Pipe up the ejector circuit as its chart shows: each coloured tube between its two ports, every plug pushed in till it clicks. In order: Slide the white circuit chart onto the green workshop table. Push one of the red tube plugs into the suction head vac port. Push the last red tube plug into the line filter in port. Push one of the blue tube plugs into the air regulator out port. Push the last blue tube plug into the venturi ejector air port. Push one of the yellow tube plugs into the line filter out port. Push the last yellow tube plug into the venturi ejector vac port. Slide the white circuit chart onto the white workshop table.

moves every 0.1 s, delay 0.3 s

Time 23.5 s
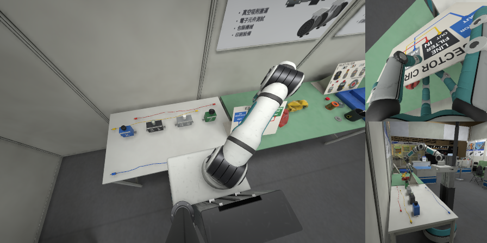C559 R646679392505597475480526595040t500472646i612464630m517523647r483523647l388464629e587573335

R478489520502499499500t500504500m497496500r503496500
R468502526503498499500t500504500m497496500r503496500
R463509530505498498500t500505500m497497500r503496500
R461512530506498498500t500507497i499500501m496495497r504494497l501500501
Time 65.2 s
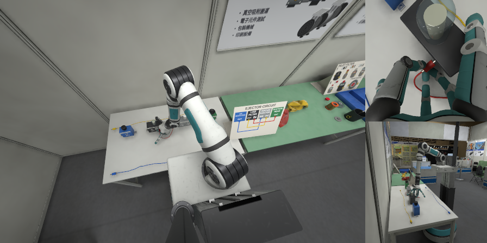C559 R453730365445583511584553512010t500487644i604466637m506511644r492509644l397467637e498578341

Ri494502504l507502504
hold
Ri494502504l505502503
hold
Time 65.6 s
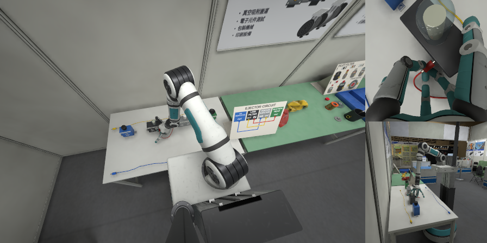C559 R453730366445583511584553512010t500487644i602467638m505511644r491509644l405469642e498578342

R500501505
R500502506
R500502507
R500502508
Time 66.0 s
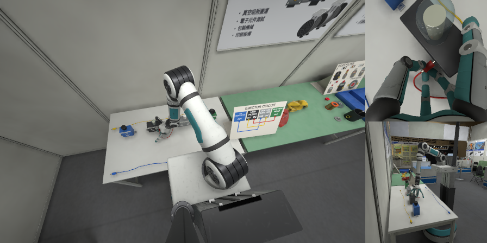C559 R453730366445583511584553512010t500487644i601467639m505511644r491509644l410471645e498578342

hold
R499501509
R498501509
R498502510
Ri494503504
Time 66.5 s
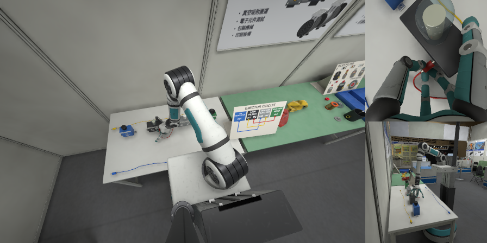C558 R453730367445583511583554513010t500486644i601467639m505511644r491509644l411471645e498579343

R499503511
R499502512
hold
hold
R498502512
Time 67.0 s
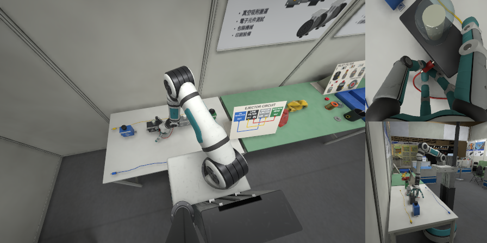C558 R453730367445583511583554513010t500486644i600467639m504511644r490508644l411471645e498579344

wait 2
R499502508
R500502504
R501502500
R502502497
R502502497
hold
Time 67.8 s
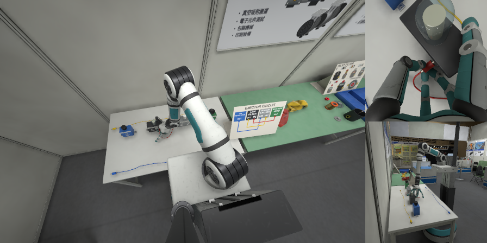C558 R453730367445583511583554513009t500486644i600467639m504511644r491509644l411471645e498579343

hold
R502502499
R502502500i496502503m487479482r515482483
Rt500520486i498501501m491484488r511487489l494498497
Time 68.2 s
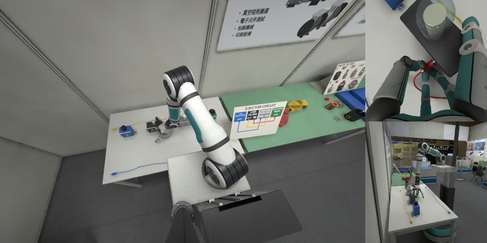C559 R453730365445583511583554512009t500486644i601467639m505511644r492509644l411471645e498578342

Rt500505497i504499497m500496497r503499498l485495491
Rt500494502i509498493m506505502r497507502l482494489
Rt500493502i511498492m507506502r496509503l485495489
Rt500493502i508498493m507507502r495509503l489496491
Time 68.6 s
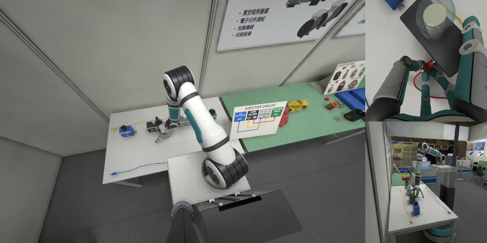C559 R453730365445583511583554512010t500486644i602466638m505511644r492509644l410471645e498578342

Rt500497501m503504501r497504501
Rm501501500r499501500
Rt500501500i502499498r500499500
R501499499m499499500
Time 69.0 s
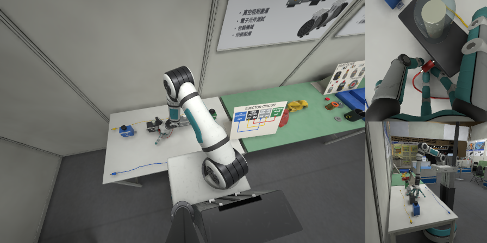C559 R454731365445583511584553512025t500479646i612464630m512516646r488517646l391465632e498579342

hold
Ri503499497
R500496499
R500494498t500502500i502499498m499499500r501499500
Rt500505500m497496500r503496500
Ri501500499
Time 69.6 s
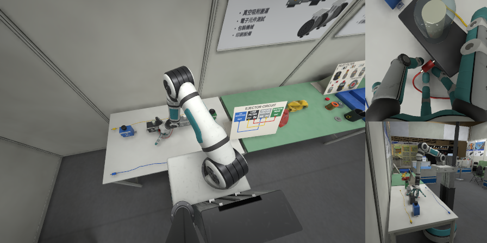C559 R454731365446583511584553512026t500479647i611464631m512517646r487517647l387463629e498579342

Rt500505500m497496500r503496500
Rt500505500m497496500r503496500
Rt500505500m500500499r503496500
Rt500500499r503496500
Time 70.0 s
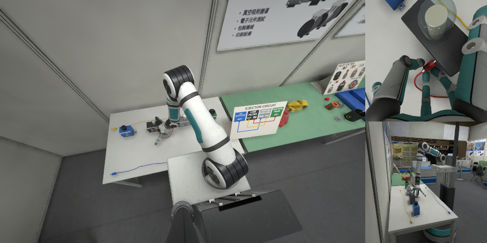C559 R453730365446583511584553512019t500483647i612463630m510514647r489514647l387463629e498578341

Rt500503499m498497499r501499499
R501499500t500515491i500500499m491487493r507490492l502501502
Rt500525484i497501502m487481487r512483486l505502505
Rt500525483i495502505m487481486r513482486l507502506
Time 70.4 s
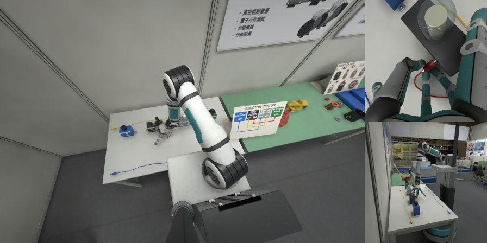C559 R453730365446583511584553512015t500485647i611464631m510514647r492511648l387463629e498578341

R500498503i495501504m488481486l507502506
R500498505i496501503m488480486r513483486l506502505
R500498505t500526480i496501503m487478483r515481483l506502505
Rt500529478m486476481r517479481
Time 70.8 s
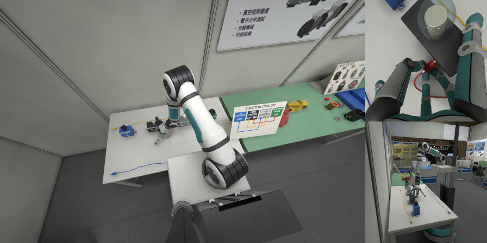C559 R453730365446583510584553512010t500488646i605466636m507512646r492510646l392465634e498578341

Rt500531475i497501502m485474479r518477478
R499499504l502501501
Ri497501502
R500498505i495502503r519478479l501500501
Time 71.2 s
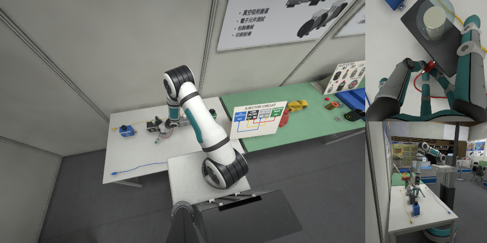C559 R453730366446583510584553512010t500488646i603466638m507512646r492509646l399467639e498578342

R500498506l504501502
R500499507i495502504m486474479
R500499507i494502504l503501502
R500498507i495502503l504501502
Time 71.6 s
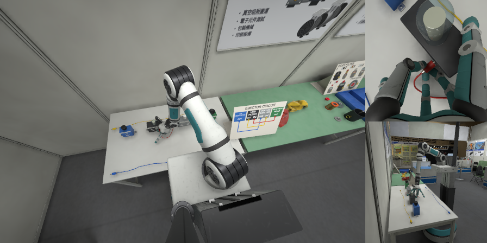C559 R453730366446583510584553512009t500488646i601467639m506512646r492509646l400468640e498578342

R499498508i498501502
R498499507l502501501
R498500507l502501501
R499500507
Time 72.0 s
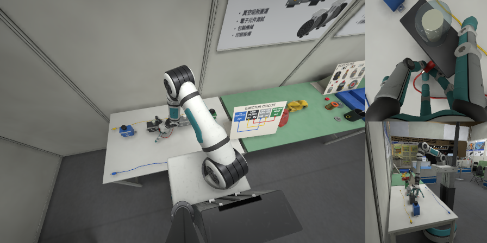C559 R453729367445583511584553512010t500488646i601466639m506512646r491509646l406469643e499578342

R500500507
R500499508m485475479r519478479l502500501
hold
R500499509
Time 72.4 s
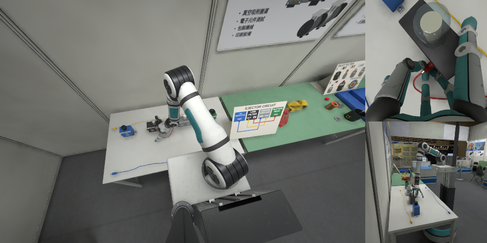C558 R453730367445583511584553512010t500488646i601466639m506512646r491509646l408470644e498578343

hold
hold
R500499505
R501499502
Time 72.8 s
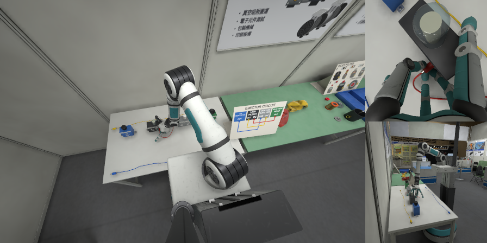C558 R453730368445583510584553512010t500488646i601466639m505512646r491509646l410470645e499578343

R502499499
R503499497
R503499497
R503499497
hold
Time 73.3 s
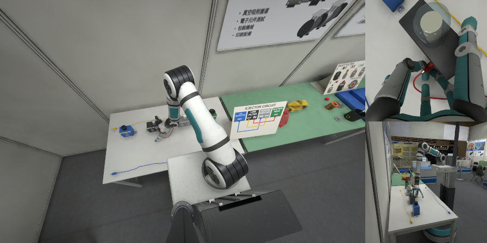C559 R453730367445583511584553512009t500488646i601466639m506512646r491509646l410470645e499578342

Rm484475478r517477479
hold
R502499499
R502499500t500524482i501500499m487480484r513482485
Rt500509495i500501500m495493496r505494496
Rt500499500i500500501m501500500r501500500
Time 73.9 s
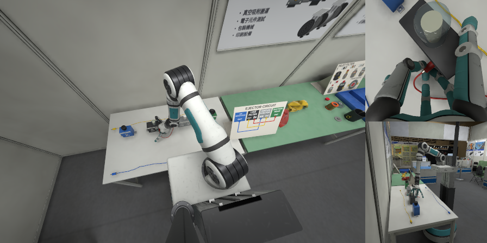C559 R453730366445583511584554512009t500488646i601466639m506512646r492509646l410470645e499578341

Rr500501500
Rt500500499m501500499
Rt500500499i499500501m500500499r500501499
Rt500499499m501502499r499502499
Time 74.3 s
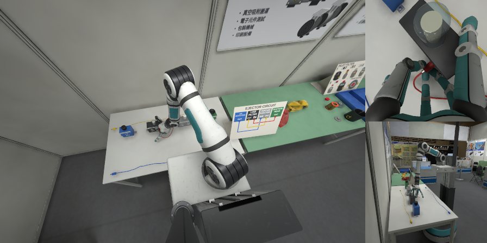C559 R453730366445583511584553512012t500486647i601466639m506513647r491510646l410470645e499578341

Rt500495500i503499498m504505500r496506500l492498496
Rt500494500i508498494m505504501r497506501l487496492
Rm505502501l484495489
Rt500498500i510498491m505501501l486496490
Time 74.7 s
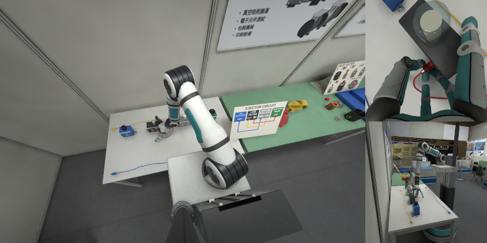C559 R453730366445583511584553512015t500484646i601466639m507514646r490511646l410470645e499578341

Rm505501501l490497492
Ri504499496m505501501l494498495
Ri502499498m506501501l497499497
hold
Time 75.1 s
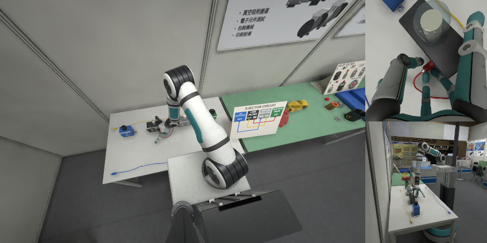C559 R453730366446583511584553512025t500479646i608465634m510517646r488516646l394465635e499578342

R501498500i505498496m506501502l499500499
R503493499m507501502l497499497
R506486498
R508479497
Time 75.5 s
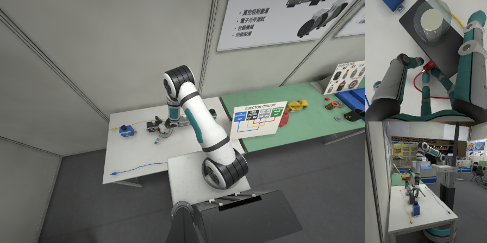C559 R453730366446583511584553511026t500478646i608465634m510517646r487517647l389464631e499578342

R508473495i501500499
R506463493m497500499
R503453493m496499499
R502448493
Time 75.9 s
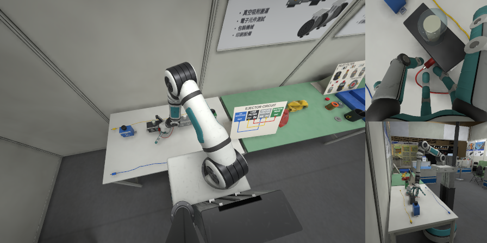C559 R455724365445583511584553512028t500478646i612463629m516518647r487517647l389464631e501573340

R502448492m498499500
R504451484
R506455475
R507460470
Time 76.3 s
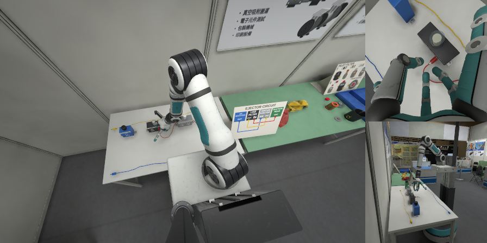C559 R456705363445583511584553512027t500478646i613463629m514517647r487517647l389464631e507556330

R507466469
R506476476
R504485485
R502493494
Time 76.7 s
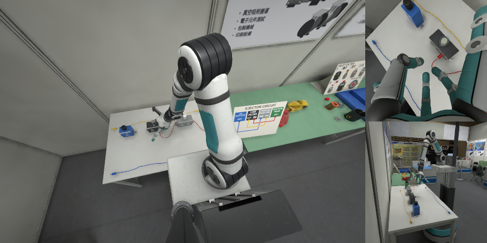C559 R458685353445583511584553512026t500478646i613463629m513517647r487517647l389464631e515539313

hold
hold
hold
hold
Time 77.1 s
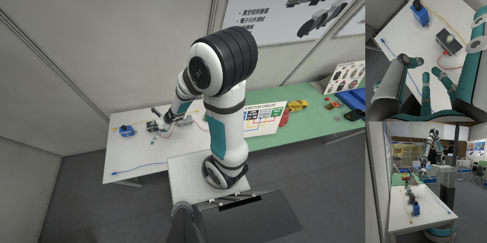C559 R460677346445583511584553512026t500478646i613463629m513517647r487517647l389464631e519533304

B499505500
B498513500
B497523500
B496531500
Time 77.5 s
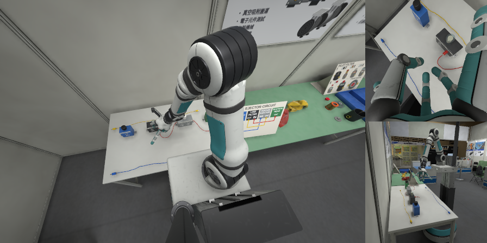C559 R460678346445583511584553512026t500478646i613463629m513517647r487517647l389464631e519534304

B495539500
B495544500
R500499498 B494548500
B494550500
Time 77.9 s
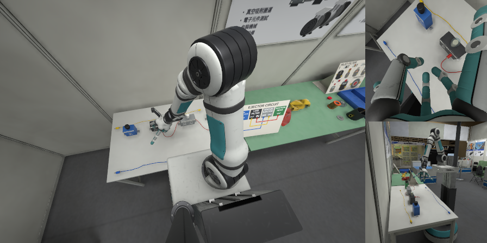C559 R459678346445583511584554512026t500478646i613463629m513517647r487517647l389464631e518534303

B494550500
B494549500
B494546500
B494541500
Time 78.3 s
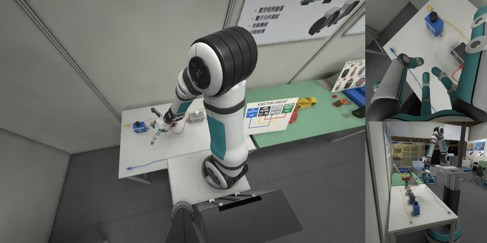C559 R460678346445583511584553512026t500478646i613463629m513517647r487517647l389464631e519534304

B495534500
R503499500 B497526500
B498517500
B499508500
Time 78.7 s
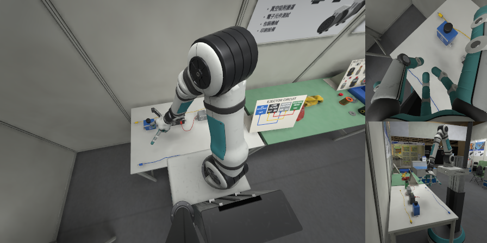C559 R460678346446583511584553512026t500478646i613463629m513517647r487517647l389464631e520533304

hold
hold
hold
hold
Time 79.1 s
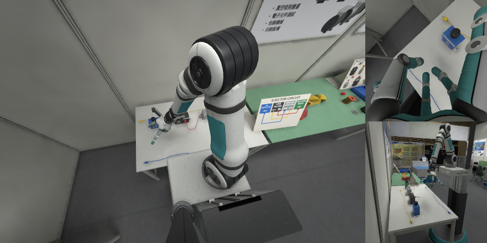C559 R461678346446583511584553512026t500478646i613463629m513517647r487517647l389464631e521533304

hold
hold
hold
hold
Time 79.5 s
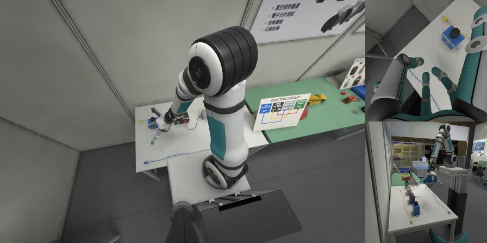C559 R460678346445583511584553512026t500478646i613463629m513517647r487517647l389464631e519534304

R501501499
R501505499e500506500
R501511500e501512499
R501515500e501517499
R501519499e499520501
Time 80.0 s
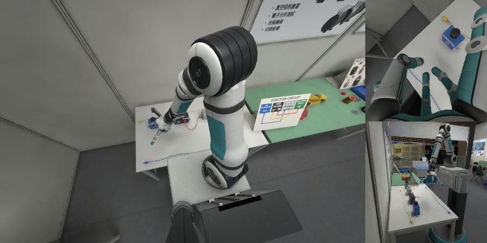C559 R460678346445583511584553512026t500478646i613463629m513517647r487517647l389464631e519534304

R502524499e497522504
R502524499e497522504
R501520500e499520501
R501518499e500520499
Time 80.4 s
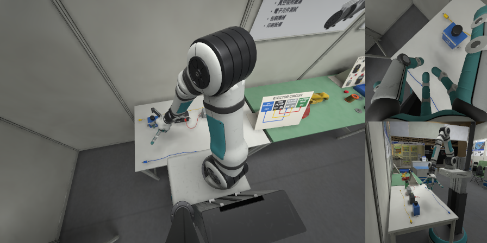C559 R460678346445583511584553512026t500478646i613463629m513517647r487517647l389464631e519534304

R501519499e500520499
R501520499e500521500
R501520499e500521500
R502520499e500521500
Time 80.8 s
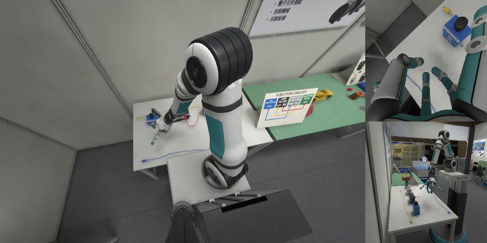C559 R460679346445583511584553512026t500478646i613463629m513517647r487517647l389464631e518534305

R502520499e500520500
R501519499e500520500
R501517500e500519499
R501517500e500519499
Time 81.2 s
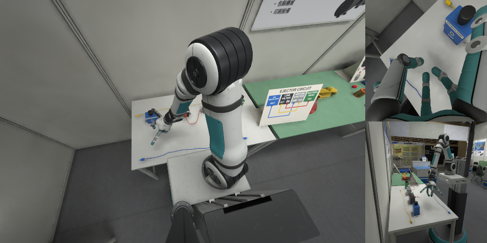C559 R460679346445583511584553512026t500478646i613463629m513517647r487517647l389464631e518534305

R501519499e499520500
R501519499e500520499
R501520499e500521500
R502520499e500521500
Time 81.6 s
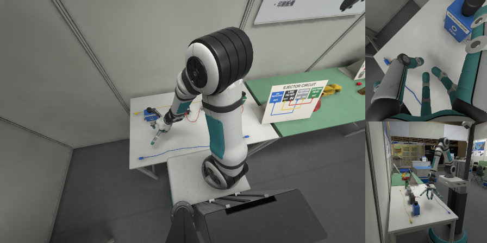C559 R460679346445583511584553512026t500478646i613463629m513517647r487517647l389464631e518534305

R501518500e501520499
R501514500e503518496
R501509499e503513495
R501504499e502506497
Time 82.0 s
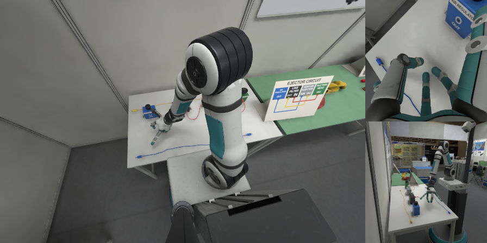C559 R460679346445583511584553512026t500478646i613463629m513517647r487517647l389464631e518534305

hold
hold
R501493500500498499500
R501485499500495498500
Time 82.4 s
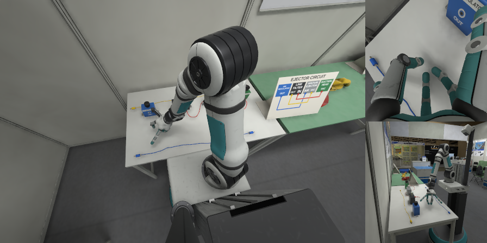C559 R460677346445583511584553512026t500478646i613463629m513517647r487517647l389464631e519533303

R501477498501492498500
R500472497501490497500
R499470495502488496500
R497472491503486495500
